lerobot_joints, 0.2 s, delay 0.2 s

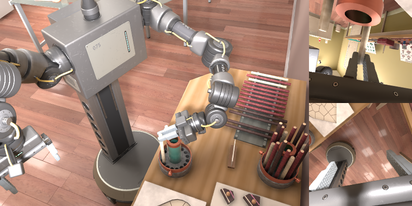R joints -13 140 18 102 -75 46 122, 420 -480 1248, 0 0 -100, 0 -100 0, 110. L joints 78 6 -78 64 -69 49 27, 473 -95 1039, -60 -71 -38, 76 -64 0, 13. Torso joints 764. Base. Camera 901 -459 1813, -53 44 -73, 71 70 -10
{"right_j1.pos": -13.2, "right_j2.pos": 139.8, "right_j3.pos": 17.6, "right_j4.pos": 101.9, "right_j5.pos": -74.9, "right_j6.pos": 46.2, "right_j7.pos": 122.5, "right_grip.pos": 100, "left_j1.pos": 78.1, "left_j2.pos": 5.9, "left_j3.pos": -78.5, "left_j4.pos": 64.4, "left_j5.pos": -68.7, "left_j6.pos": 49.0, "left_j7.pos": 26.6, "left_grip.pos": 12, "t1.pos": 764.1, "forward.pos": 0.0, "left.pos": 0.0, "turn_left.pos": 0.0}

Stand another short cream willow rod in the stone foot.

{"right_j1.pos": -13.2, "right_j2.pos": 139.8, "right_j3.pos": 17.6, "right_j4.pos": 101.9, "right_j5.pos": -74.9, "right_j6.pos": 46.2, "right_j7.pos": 122.4, "right_grip.pos": 100, "left_j1.pos": 76.7, "left_j2.pos": 5.6, "left_j3.pos": -79.7, "left_j4.pos": 63.3, "left_j5.pos": -67.8, "left_j6.pos": 48.5, "left_j7.pos": 25.3, "left_grip.pos": 0, "t1.pos": 764.1, "forward.pos": 0.0, "left.pos": 0.0, "turn_left.pos": 0.0}
